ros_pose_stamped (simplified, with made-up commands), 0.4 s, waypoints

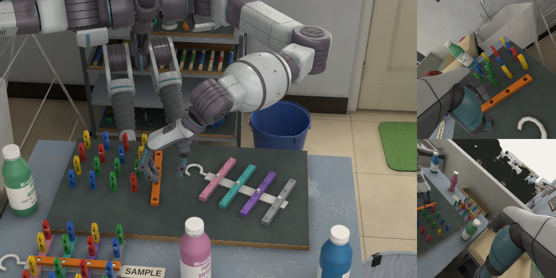R 550 -480 362, 0 0 -100, 100 0 0, 119, tips 21 -14 152, 30 130 154, 6 130 155. L 776 -75 69, 10 -3 -99, 22 97 0, 41, tips 21 -28 154, 30 -89 155, 6 -88 155. Camera 2087 -288 1240, -76 19 -63, 25 97 -1
right_pose: {position: {x: 0.5501, y: -0.4795, z: 0.3624}, orientation: {x: 0.708, y: 0.707, z: 0.000, w: 0.000}}
right_gripper: {position: 0.1190}
right_thumb: {thumb_x: 0.0213, thumb_y: -0.0136, thumb_z: 0.1519}
right_index: {index_x: 0.0300, index_y: 0.1296, index_z: 0.1536}
right_middle: {middle_x: 0.0057, middle_y: 0.1303, middle_z: 0.1545}
left_pose: {position: {x: 0.7763, y: -0.0750, z: 0.0688}, orientation: {x: 0.112, y: 0.992, z: -0.008, w: 0.054}}
left_gripper: {position: 0.0405}
left_thumb: {thumb_x: 0.0215, thumb_y: -0.0275, thumb_z: 0.1536}
left_index: {index_x: 0.0301, index_y: -0.0885, index_z: 0.1545}
left_middle: {middle_x: 0.0056, middle_y: -0.0883, middle_z: 0.1548}

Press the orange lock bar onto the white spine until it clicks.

right_pose: {position: {x: 0.5499, y: -0.4792, z: 0.3628}, orientation: {x: 0.707, y: 0.707, z: 0.000, w: 0.001}}
left_pose: {position: {x: 0.7745, y: -0.0777, z: 0.0687}, orientation: {x: 0.123, y: 0.991, z: -0.010, w: 0.051}}
left_gripper: {position: 0.0407}
left_thumb: {thumb_x: 0.0217, thumb_y: -0.0271, thumb_z: 0.1533}
